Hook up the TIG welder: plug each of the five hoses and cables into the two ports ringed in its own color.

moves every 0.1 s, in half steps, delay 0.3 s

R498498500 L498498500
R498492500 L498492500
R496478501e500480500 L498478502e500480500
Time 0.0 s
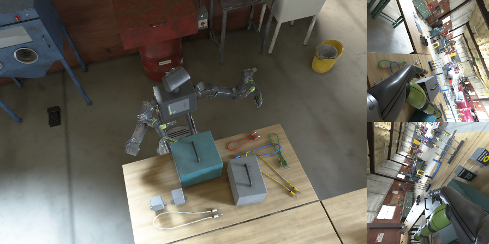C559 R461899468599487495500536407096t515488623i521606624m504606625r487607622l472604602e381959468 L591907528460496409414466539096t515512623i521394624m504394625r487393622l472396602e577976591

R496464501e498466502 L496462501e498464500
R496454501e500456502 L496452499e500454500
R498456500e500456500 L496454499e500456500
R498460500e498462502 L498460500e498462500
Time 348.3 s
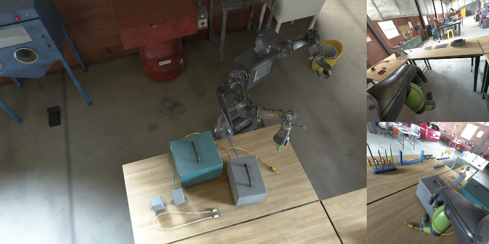C559 R633924446522595478429500429016t517525606i517568608m507544574r490540566l479539560e574900507 L727925583500591458422526557015t517474607i517432608m506457575r490460567l479461559e728919685

R498522502
R500548502
R500576502
R498592502
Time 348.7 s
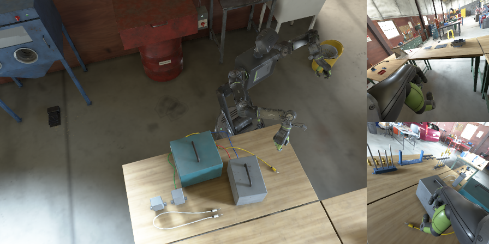C559 R633924446522595478429500429016t517525606i517568608m507544574r490540566l479539560e573900506 L727924583500591458422526557015t517474607i517432608m506457575r490460567l479461559e728919684

R498604502e491548494
R498604502e493544497
R497604504e494546497
R497602504e498546500
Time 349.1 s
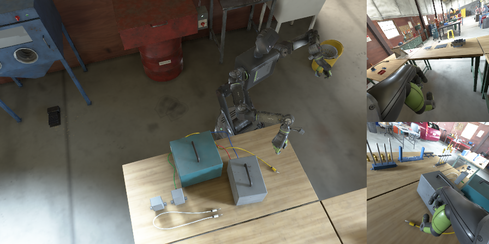C559 R633940446522595478429500430016t517525606i517568608m507544574r490540566l479539560e571908505 L727925583500591458422526557015t517474607i517432608m506457575r490460567l479461559e728919685

R498604502
R500604502
R500602502
R497600504e511544506
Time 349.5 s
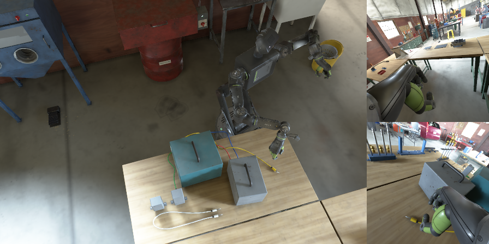C559 R633963446522595478429500430016t517525606i517568608m507544574r490540566l479539560e570918505 L727925583500591458422526557015t517474607i517432608m506457575r490460567l479461559e728919685

R497588504e513536506
R498572502
R498554502
R498538502
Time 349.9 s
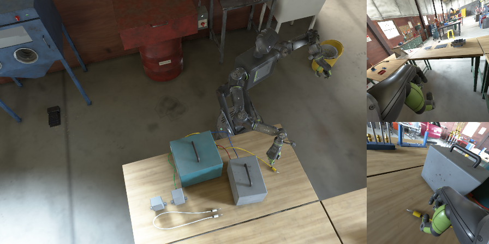C559 R634986447522595478429500430016t517525606i517568608m507544574r490540566l479539560e571929506 L727925583500591458422526556015t517474607i517432608m506457575r490460567l479461559e728919685

R498518502
hold
hold
hold
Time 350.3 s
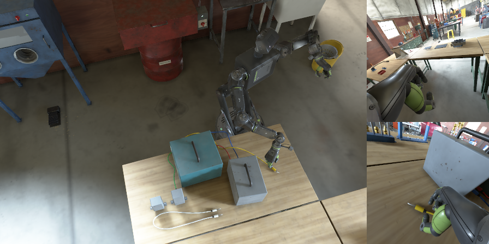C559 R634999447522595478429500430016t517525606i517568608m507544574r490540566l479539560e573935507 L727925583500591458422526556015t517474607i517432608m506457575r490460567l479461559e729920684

hold
R493516497500502500500
R489534494
R489544496498502502500
R493542497
R494530499500502500500
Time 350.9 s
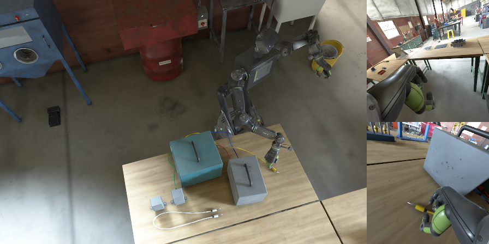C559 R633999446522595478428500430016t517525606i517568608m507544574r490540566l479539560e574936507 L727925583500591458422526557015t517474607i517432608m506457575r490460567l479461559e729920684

R498514500
hold
hold
Rt500500501
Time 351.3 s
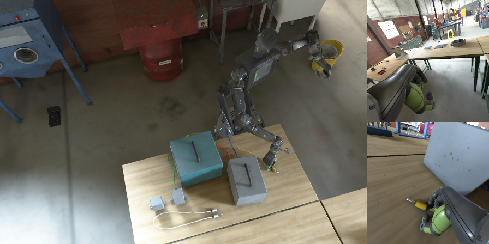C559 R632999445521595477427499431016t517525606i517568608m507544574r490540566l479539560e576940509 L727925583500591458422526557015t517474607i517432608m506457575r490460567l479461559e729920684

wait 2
R498502502t500504501i501495500
hold
Rt500504500i500495500
Ri500495500
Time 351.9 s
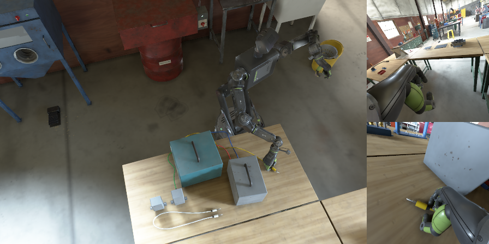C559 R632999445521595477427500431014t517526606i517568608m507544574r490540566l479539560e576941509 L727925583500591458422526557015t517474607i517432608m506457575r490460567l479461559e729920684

Rt500502500i501495500
Rt500502500i501495500
Rt500503500i501495500
Rt499504500i500495500
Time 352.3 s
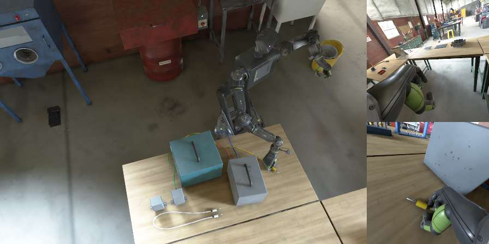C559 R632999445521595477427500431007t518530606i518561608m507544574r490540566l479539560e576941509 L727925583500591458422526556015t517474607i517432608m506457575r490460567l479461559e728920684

Ri500495500
Rt500499500i500499500
Rt500506497i501494496m500500499r500500498l500500499
Rt502513493i503488492m500500497r500500497l500500497
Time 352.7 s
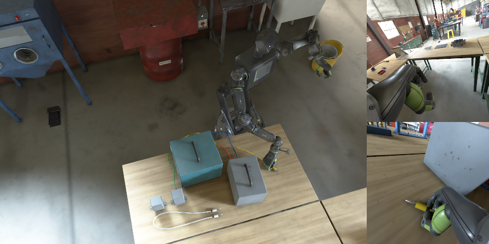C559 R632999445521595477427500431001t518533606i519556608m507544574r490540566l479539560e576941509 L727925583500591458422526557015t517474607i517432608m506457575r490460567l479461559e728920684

Rt502518490i503485489r500500497
Rt502516492i503486491m500500497r500500497l501501497
Rt501511496i502490495m500500497r500500497
Rt500508497i501492497m500500497r500500497l501501498
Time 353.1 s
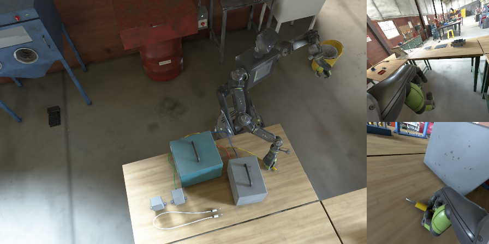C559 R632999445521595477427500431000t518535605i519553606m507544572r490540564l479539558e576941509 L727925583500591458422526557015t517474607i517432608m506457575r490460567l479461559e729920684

Rt501510496i502490495m500500497r500500497l500500498
Rt501513494i502488493m500500497l500500498
Rt501515493i503486492m500500497r500501497l500500498
Rt502516491i503485490m500500497l500501498
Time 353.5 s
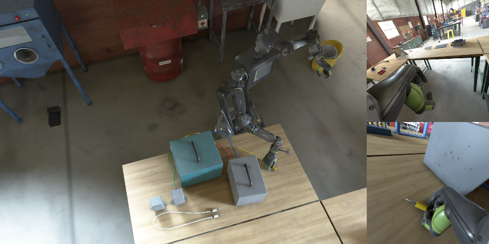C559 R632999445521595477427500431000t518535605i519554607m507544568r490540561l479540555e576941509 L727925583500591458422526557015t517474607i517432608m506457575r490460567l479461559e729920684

Rt502518490i503483489
R496492501m500501498r500501499l500501499
R495478503498498498500l500501499e487484494
R493452505495498495500t502516491i503485490r500501499
